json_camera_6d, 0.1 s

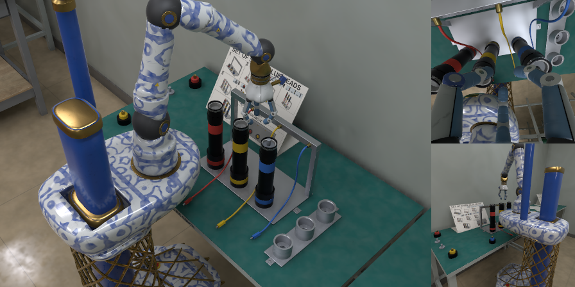R 137 -84 1665, 1 74 68, 4 68 -74, 38, tips 0 -26 146, 24 14 147, -23 13 146. Base. Camera 2132, 0 -73 -68
{"arm": {"position": [0.137, -0.084, 1.665], "rotation": [0.999, -0.029, 0.024, 0.037, 0.676, -0.736], "gripper": 0.038, "thumb": [0.000, -0.026, 0.146], "index": [0.024, 0.014, 0.147], "middle": [-0.023, 0.013, 0.146]}, "base": [0.000, 0.000, 0.000]}

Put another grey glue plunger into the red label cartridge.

{"arm": {"position": [0.122, -0.100, 1.689], "rotation": [0.991, -0.088, 0.100, 0.133, 0.670, -0.730], "gripper": 0.039, "thumb": [0.000, -0.027, 0.146], "index": [0.024, 0.014, 0.146], "middle": [-0.024, 0.014, 0.146]}, "base": [0.000, 0.000, 0.000]}
